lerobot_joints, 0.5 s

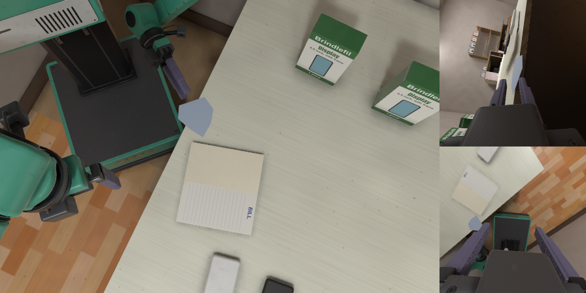R joints 125 7 -110 57 -53 98 -134, 449 24 386, 0 0 -100, 0 -100 0, 80. L joints -6 51 -99 87 -82 -105 76, 211 228 14, 98 17 -10, -3 -33 -94, 21. Torso joints 619. Camera 569 186 958, -20 8 -98, 35 94 1
{"right_j1.pos": 125.5, "right_j2.pos": 7.2, "right_j3.pos": -109.8, "right_j4.pos": 57.1, "right_j5.pos": -53.0, "right_j6.pos": 98.0, "right_j7.pos": -133.8, "right_grip.pos": 100, "left_j1.pos": -6.5, "left_j2.pos": 51.4, "left_j3.pos": -98.8, "left_j4.pos": 86.8, "left_j5.pos": -81.8, "left_j6.pos": -105.1, "left_j7.pos": 76.1, "left_grip.pos": 26, "t1.pos": 619.1}

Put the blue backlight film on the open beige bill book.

{"right_j1.pos": 125.5, "right_j2.pos": 7.2, "right_j3.pos": -109.8, "right_j4.pos": 57.1, "right_j5.pos": -53.0, "right_j6.pos": 98.0, "right_j7.pos": -133.8, "right_grip.pos": 100, "left_j1.pos": -3.7, "left_j2.pos": 51.1, "left_j3.pos": -100.7, "left_j4.pos": 76.2, "left_j5.pos": -89.1, "left_j6.pos": -103.1, "left_j7.pos": 67.1, "left_grip.pos": 21, "t1.pos": 619.1}
